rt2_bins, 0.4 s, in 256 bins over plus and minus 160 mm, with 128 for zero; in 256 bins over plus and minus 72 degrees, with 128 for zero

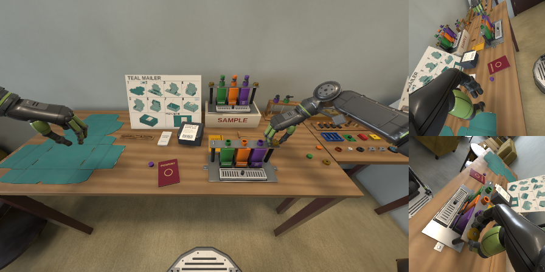R 495 -287 138, -1 0 -100, 1 100 0, 24, tips 15 26 125, 23 67 125, 6 64 126, -10 41 66, -22 39 60. L 399 399 238, 0 0 -100, -47 88 -1, 14, tips 15 -32 124, 23 -61 126, 7 -61 125, -10 -40 66, -21 -39 59. Base. Head 0 43. Camera 104 1 531, 73 0 -68, 0 -100 0

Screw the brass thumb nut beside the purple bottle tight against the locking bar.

0 128 128 128 128 127 92 244 130 154 118 126 119 124 127 120 123 128 128 126 129 128 125 128 128 128 128 128 128 218 128 128 128 128 128 128 128 128 128 128 128 128 128 128 128 128 128 128 128 128
